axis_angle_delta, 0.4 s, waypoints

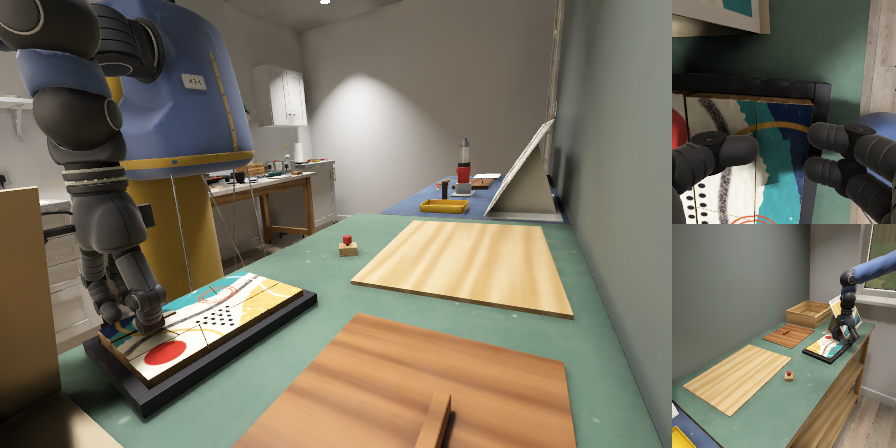R 511 -556 33, 0 1 -100, -98 20 1, 36, tips 0 -31 159, 15 28 160, -15 28 160. Camera 929 -769 242, -43 87 -25, 90 42 -7

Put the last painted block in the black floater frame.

position: 0.0 0.0 0.0; gripper: 3.3; thumb: 0.0 0.1 -0.1; index: 0.0 0.0 0.0; middle: 0.0 0.0 0.0
